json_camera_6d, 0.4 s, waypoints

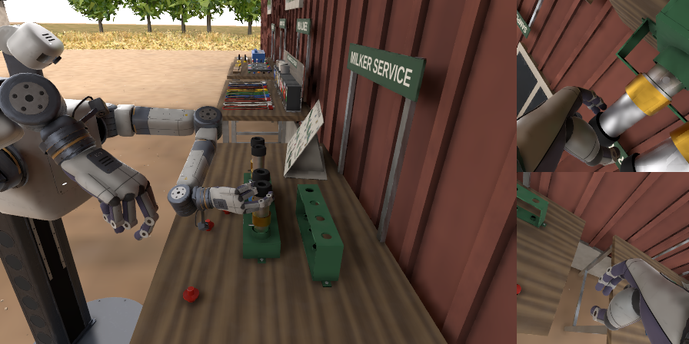R -207 89 519, -3 90 42, 98 12 -19, 24, tips 15 27 124, 24 66 125, 6 67 125, -10 40 66, -21 39 59. L 9 54 904, 84 -40 37, -52 -38 76, 65, tips 15 -7 124, 24 -87 126, 7 -87 125, -10 -41 66, -22 -40 59. Base. Camera 641, 1 -90 -43
{"right": {"position": [-0.207, 0.089, 0.519], "rotation": [0.220, -0.409, 0.886, 0.975, 0.117, -0.188], "gripper": 0.024, "thumb": [0.015, 0.027, 0.124], "index": [0.024, 0.066, 0.125], "middle": [0.006, 0.067, 0.125], "ring": [-0.010, 0.040, 0.066], "little": [-0.021, 0.039, 0.059]}, "left": {"position": [0.009, 0.054, 0.904], "rotation": [0.167, 0.834, 0.526, -0.523, -0.377, 0.764], "gripper": 0.065, "thumb": [0.015, -0.007, 0.124], "index": [0.024, -0.087, 0.126], "middle": [0.007, -0.087, 0.125], "ring": [-0.010, -0.041, 0.066], "little": [-0.022, -0.040, 0.059]}, "base": [0.000, 0.000, 0.000]}

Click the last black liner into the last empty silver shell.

{"right": {"position": [-0.207, 0.089, 0.519], "rotation": [0.220, -0.409, 0.886, 0.975, 0.117, -0.188], "gripper": 0.024, "thumb": [0.014, 0.027, 0.124], "index": [0.024, 0.067, 0.126], "middle": [0.006, 0.067, 0.125], "ring": [-0.010, 0.040, 0.066], "little": [-0.021, 0.039, 0.059]}, "left": {"position": [0.008, 0.005, 0.881], "rotation": [0.108, 0.860, 0.498, -0.521, -0.378, 0.765], "gripper": 0.042, "thumb": [0.015, -0.019, 0.124], "index": [0.024, -0.076, 0.126], "middle": [0.007, -0.075, 0.125], "ring": [-0.010, -0.040, 0.066], "little": [-0.021, -0.039, 0.060]}, "base": [0.000, 0.000, 0.000]}
